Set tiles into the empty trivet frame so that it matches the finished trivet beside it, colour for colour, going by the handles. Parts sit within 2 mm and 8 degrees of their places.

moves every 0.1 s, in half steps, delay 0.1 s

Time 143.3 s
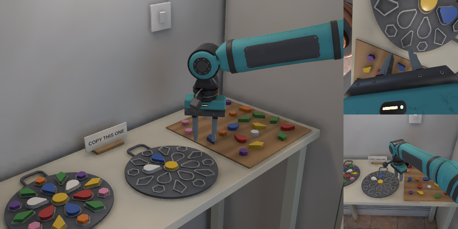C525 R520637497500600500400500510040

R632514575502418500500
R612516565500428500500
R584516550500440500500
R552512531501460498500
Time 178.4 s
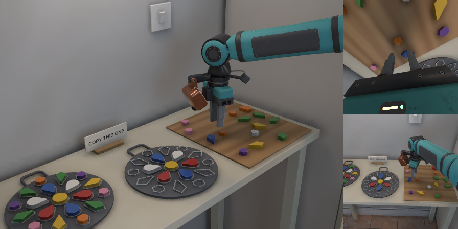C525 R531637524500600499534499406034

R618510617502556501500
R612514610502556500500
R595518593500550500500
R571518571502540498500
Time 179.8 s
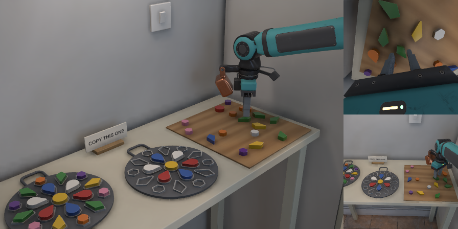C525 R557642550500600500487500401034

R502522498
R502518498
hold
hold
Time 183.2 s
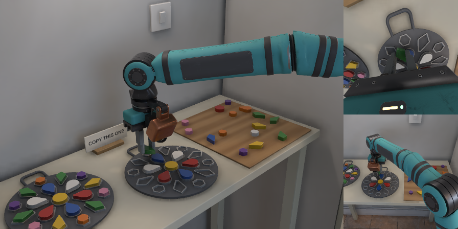C525 R474640486501600500576499565025

R480506481499470501500
hold
hold
hold
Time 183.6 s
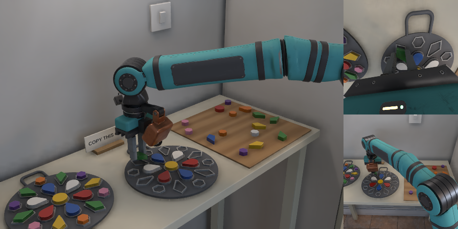C525 R470642483500600500563500578025

hold
R503502500
R501508502
R501514502
R501516502
R503514500
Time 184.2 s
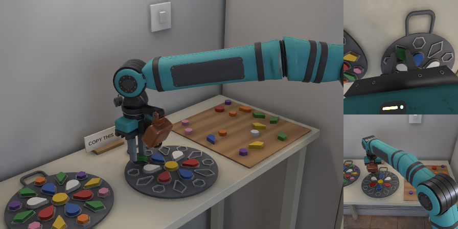C525 R470643483500600500563500578025

R503512500
R503508500
R503506500
hold
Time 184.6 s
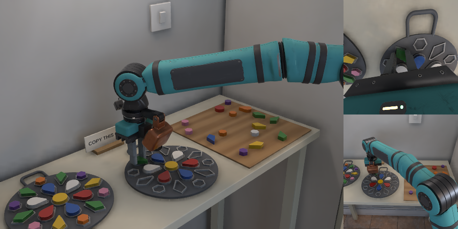C525 R470646483500600500563500578025

hold
R503500500500500500514
R503500500500500500507
R502498499
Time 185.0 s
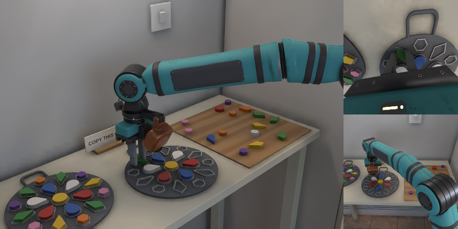C525 R470646483500600500563500578031

hold
hold
R503496500
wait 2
R503488500
R503476500
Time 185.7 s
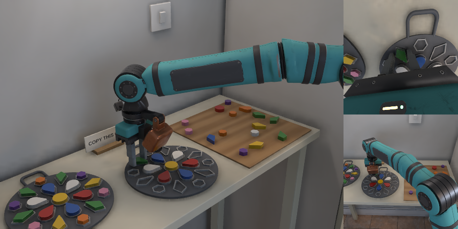C525 R470647483500600500563500578033

R508458501
R519448505501506502500
R545448515501514502500
R547464513500514500500
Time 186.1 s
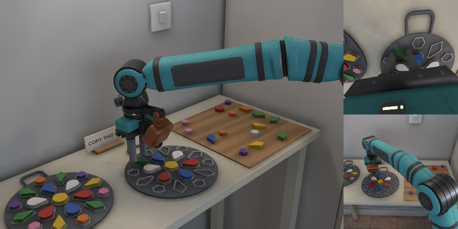C525 R471642483500600500563500577032

R535480510500510500500
hold
hold
hold
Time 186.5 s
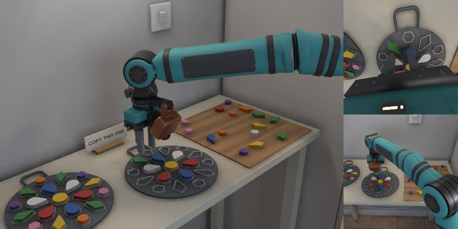C525 R476638485500600500568500573032

R510496502500502500503
R522494506500506500500
R552492514500516500500
R584490525500526500500
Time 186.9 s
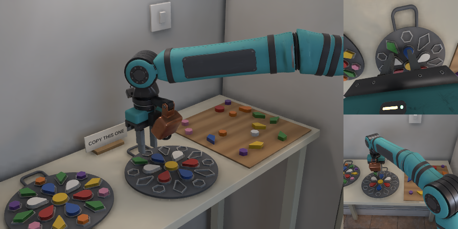C525 R478638485500600500570500572035

R617488536500538500500
R640490543500546500500
R652492546500550500500
R656496547500550500500
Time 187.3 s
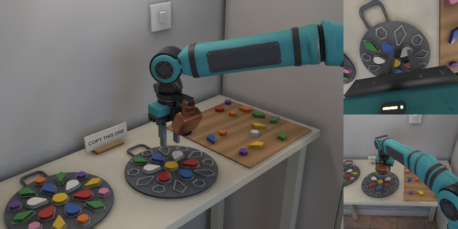C525 R496637491500600500583500556035

R659496547500552500500
R658498548500552500500
R660496549500552500500
R659496548501552498500
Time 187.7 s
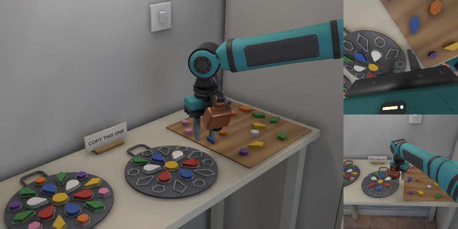C525 R521637499499600500595501530035

R659496548501552498500
R658498548500552498500
R659502548500550498500
R658506548500550500500
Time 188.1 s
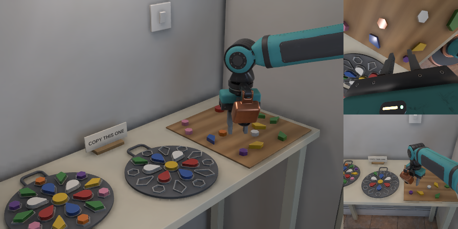C525 R546637506500600500600500501035

R655510547500552500500
R647514545502550500500
R624516536502544498500
R595516528501536498500
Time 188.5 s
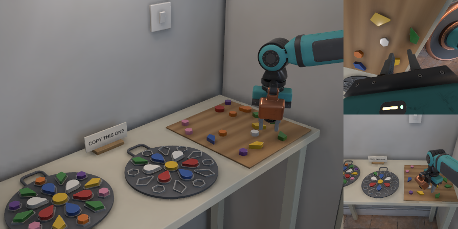C525 R570639514499600500596501473035

R560512517501524497500
R531508510501514497500
hold
R504500500500502500500
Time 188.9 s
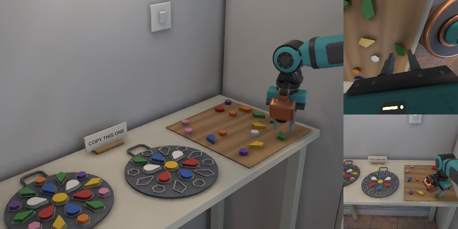C525 R580641517500600500592500460035

R502498499
hold
hold
R502506499
R502514499
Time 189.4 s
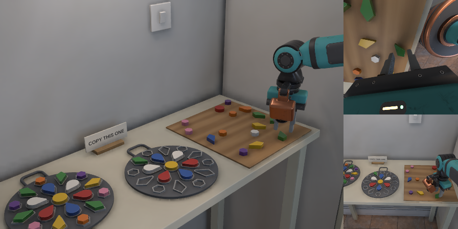C525 R580641517500600500592500460035

R502522499500502500500
R502526499
R501522497
R501516497
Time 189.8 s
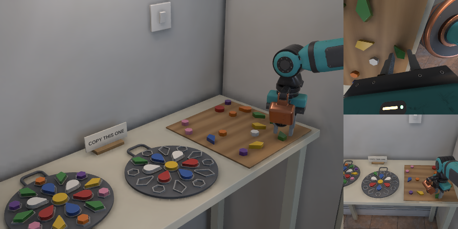C525 R580645517500600500591500459035

R501508497
R502504499
hold
R502498499500500500465
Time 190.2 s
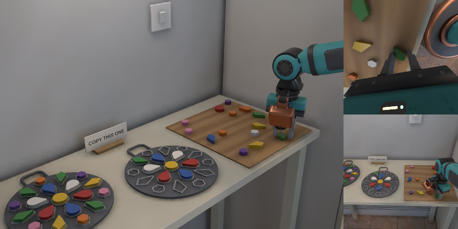C525 R580647517500600500591500459035

hold
hold
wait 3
R502490499
R499480498
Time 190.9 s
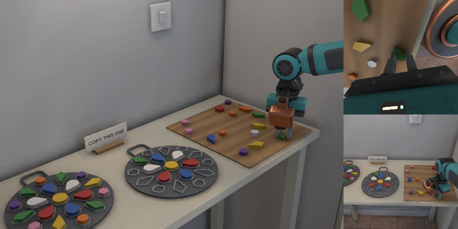C525 R580646517500600500591500459025

R496462495
R484450489500504500500
R458450475500508500500
R429458460500514500500
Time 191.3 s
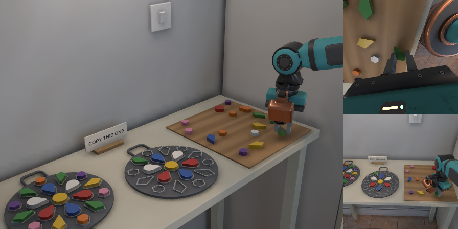C525 R579641516500600500591500458025

R398474442500520500500
R379488431500526500500
R367494424501528502500
R362498421499530503500
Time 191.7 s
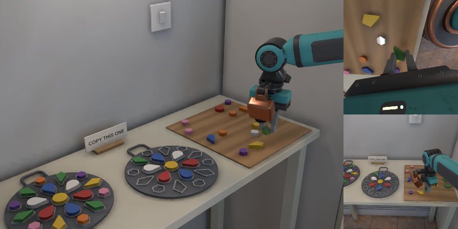C525 R563637508501600500585499448025

R361498420499528503500
R361498419498530501500
R361500420498528501500
R360500421498530501500
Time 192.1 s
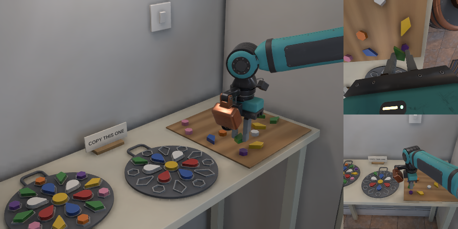C525 R541637495501600500576500435025

R360500421499528501500
R360498421500530503500
R362498422500530503500
R362498421500530503500
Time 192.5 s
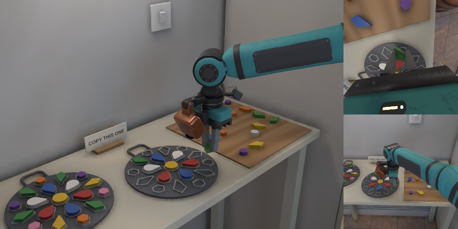C525 R518637482501600500564500423025

R362502423499528502500
R361506423499528502500
R364512423499528502500
R371516427499528502500
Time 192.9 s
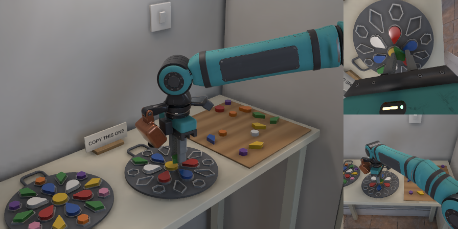C525 R495638470501600500551500414025

R392518439499526502500
R418516453499522502500
R451510473
R476504485499508502500
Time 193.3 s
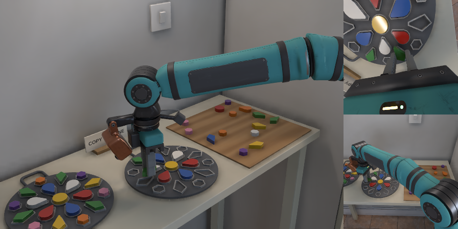C525 R478641460500600500538500408025

R493502495
hold
hold
hold
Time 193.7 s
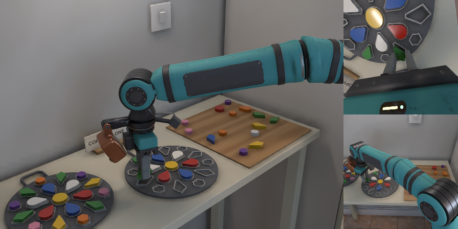C525 R476642459500600500536500407025

R503496499
hold
R503500499
R503504499
R504510500
R504514500
R504516500
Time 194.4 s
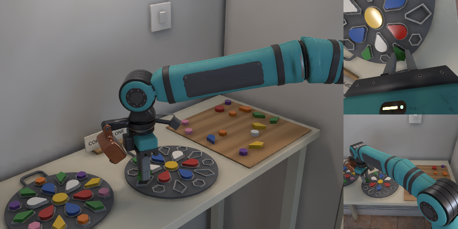C525 R476643459500600500536500407025

R502514501
R502512501
R502508501
R503506499
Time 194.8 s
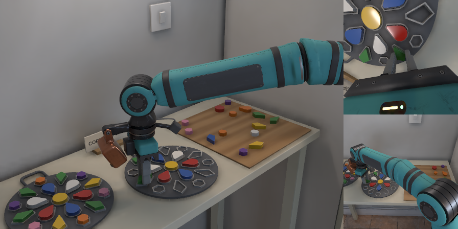C525 R476645459500600500536500407025

hold
hold
R503498499500500500515
R503498499500500500507
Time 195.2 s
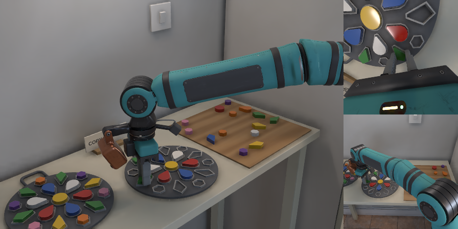C525 R476646459500600500536500407025

hold
hold
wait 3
R502488501
R504476501
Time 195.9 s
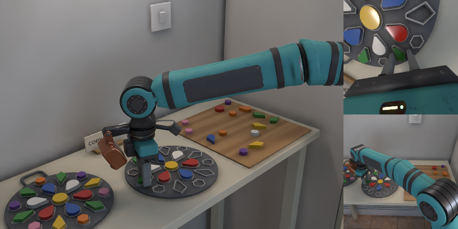C525 R476646459500600500536500407032

R509460504
R520448510500502500500
R546448524500506500500
R575456540500512500503
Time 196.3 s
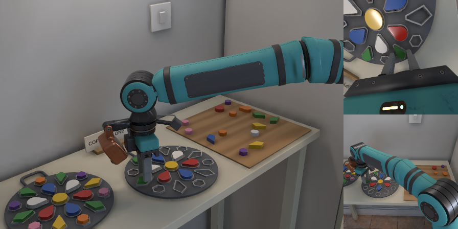C525 R477642459500600500536500407032

R607472557500516500500
R626484569500518500500
R637492575500520500500
R640496576500522500500
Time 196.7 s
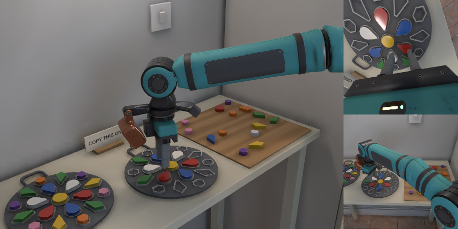C525 R491637467500600500529500404035

R643496576501522498500
R644498578502522499500
R643498579502522498500
R643498578502522500500
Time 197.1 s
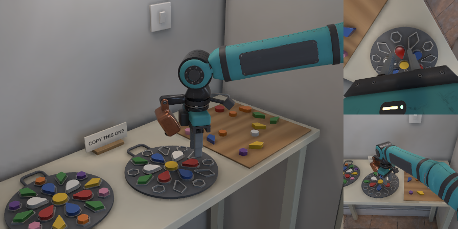C525 R513636480500600499517500401035

R642500577500522500500
R642504576500522500500
R640510576500520498500
R635514573502520498500
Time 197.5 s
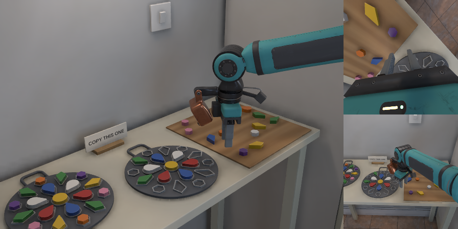C525 R536637492499600499505500400035

R613518562502518498500
R586516547502516500500
R553512528
R527506515
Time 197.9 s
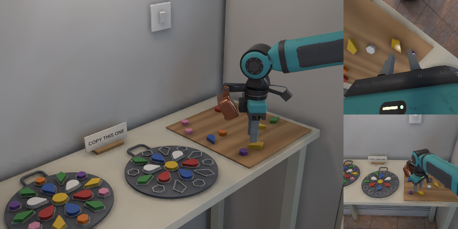C525 R555640503500600500494500400035

hold
R504500502
hold
hold
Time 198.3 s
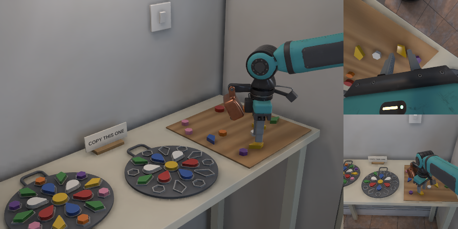C525 R558641505500600500492500400035

R502498500500502500500
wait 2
R502498500500500500500
R502502500
R500508498500504500500
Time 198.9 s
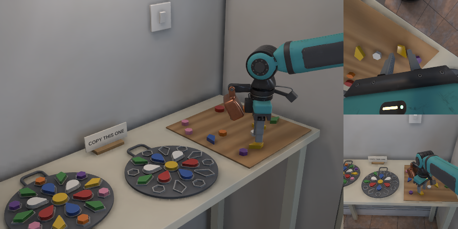C525 R558641505500600500491500400035

R500518498
R500524496500506500500
R502524498
R502520498
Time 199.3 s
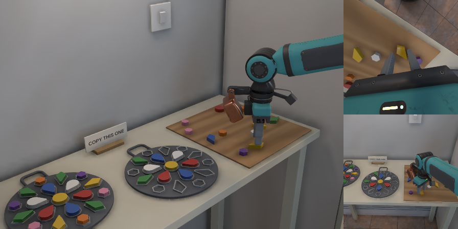C525 R558643505500600500490500401035

R502512500
hold
hold
R502498500500500500465
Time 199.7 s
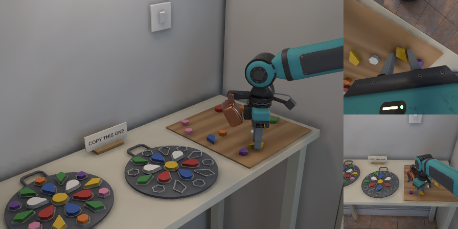C525 R558646505500600500489500401035

hold
hold
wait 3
R502488498
R502478498
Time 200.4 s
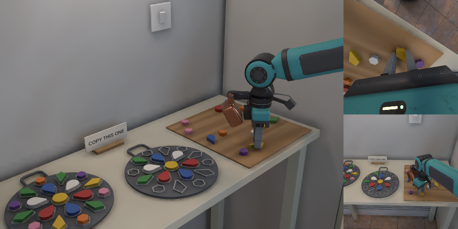C525 R558647505500600500489500401025

R497462494500504500500
R488452487500510500500
R466452468500526500500
R440460445500544500500
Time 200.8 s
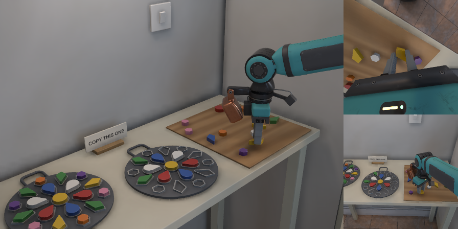C525 R557642504500600500487500401025

R416476423500564500500
R398488407500578502500
R391496399501584502500
R386496396499588503500
